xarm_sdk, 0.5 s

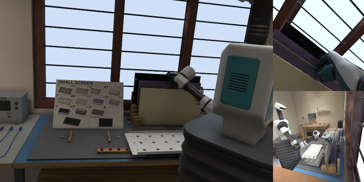R 577 -466 1101, 40 -31 -86, 69 -53 50, 5, tips 15 37 124, 24 56 126, 6 58 125, -10 40 66, -21 39 60. Base. Camera -247 823 1433, 64 -73 -25, -74 -67 8
arm.set_servo_cartesian([576.7, -465.7, 1101.1, 149.9, 0.2, 52.5])
arm.set_gripper_position(48)
arm.move_thumb(14.6, 36.5, 124.4)
arm.move_index(23.9, 56.5, 125.8)
arm.move_middle(6.1, 57.5, 124.9)
arm.move_ring(-10.1, 39.9, 65.7)
arm.move_little(-21.3, 38.6, 59.6)
base.move(0.0, 0.0, 0.0)

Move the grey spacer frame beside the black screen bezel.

arm.set_servo_cartesian([578.2, -466.1, 1102.1, 149.9, 0.2, 52.5])
arm.set_gripper_position(0)
arm.move_thumb(16.4, 48.1, 121.2)
arm.move_index(22.5, 48.2, 123.6)
arm.move_middle(6.2, 52.8, 123.1)
arm.move_ring(-10.1, 40.9, 63.7)
arm.move_little(-21.3, 39.6, 57.6)
base.move(0.0, -0.1, 0.0)
